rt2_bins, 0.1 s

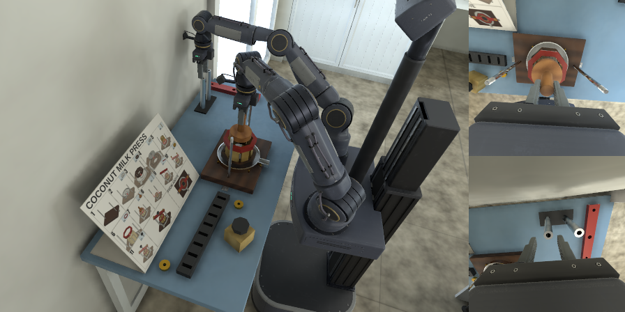R 626 -372 198, -1 0 -100, -13 -99 0, 42. L 404 -78 229, 0 0 -100, -14 -99 0, 25. Base. Camera 303 865 1005, 9 -69 -72, -98 -19 7

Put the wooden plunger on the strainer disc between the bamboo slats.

0 128 128 128 128 128 128 157 128 127 123 128 128 127 255 128 128 128
